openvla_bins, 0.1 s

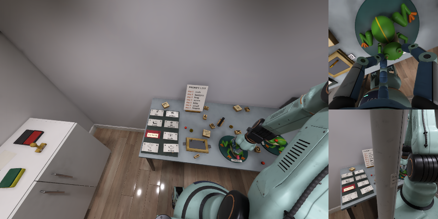R 443 243 683, -1 62 79, 40 72 -56, 29, tips 0 -5 146, 47 27 146, -6 4 146. Base. Camera 768, 0 -61 -79

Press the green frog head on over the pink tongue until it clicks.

128 129 128 117 128 129 24 128 128 128 128 128 128 128 128 128 128 128 128
